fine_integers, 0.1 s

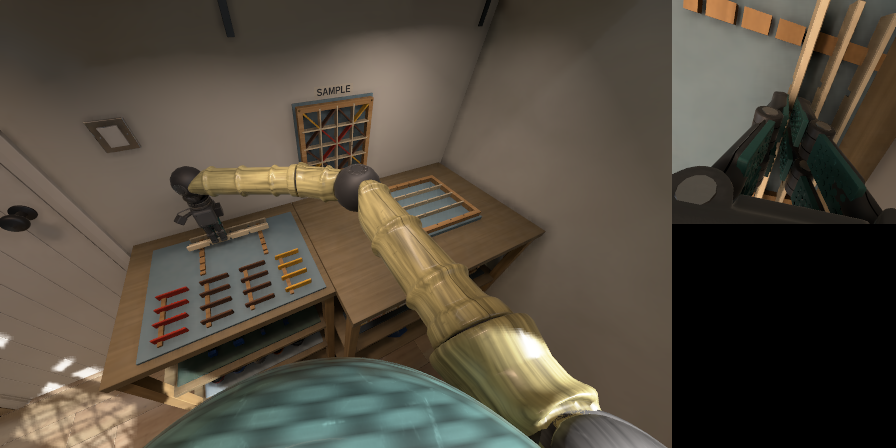R 713 351 861, 0 0 -100, 95 32 0, 5. Base. Camera 132 -8 1455, 71 -8 -70, -11 -99 0
71284,35148,86102,18359,25463,41,520,0,0,0

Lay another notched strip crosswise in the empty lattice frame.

71828,32754,89057,18923,25043,38,0,1,0,0
